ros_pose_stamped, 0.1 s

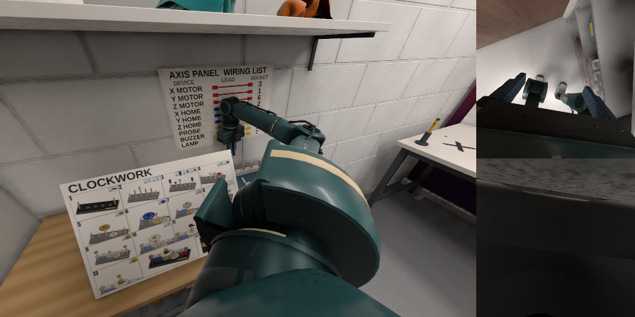R 272 -662 917, 0 0 -100, -49 -87 0, 9. L 292 112 665, 10 -6 -99, 13 -99 7, 110. Base. Head -72 34. Camera 56 -84 1313, 25 -79 -57, -95 -31 0
right_pose: {position: {x: 0.2719, y: -0.6623, z: 0.9169}, orientation: {x: 0.967, y: -0.254, z: 0.000, w: 0.001}}
right_gripper: {position: 0.0089}
left_pose: {position: {x: 0.2916, y: 0.1123, z: 0.6646}, orientation: {x: 0.996, y: 0.068, z: 0.050, w: 0.031}}
left_gripper: {position: 0.1100}
base: {forward: 0.0000, left: 0.0000, turn_left: 0.000}
head: {pan: -1.260, tilt: 0.601}

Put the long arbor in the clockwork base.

right_pose: {position: {x: 0.3077, y: -0.6299, z: 0.9339}, orientation: {x: 0.967, y: -0.254, z: -0.001, w: -0.001}}
right_gripper: {position: 0.0000}
head: {pan: -1.258, tilt: 0.601}
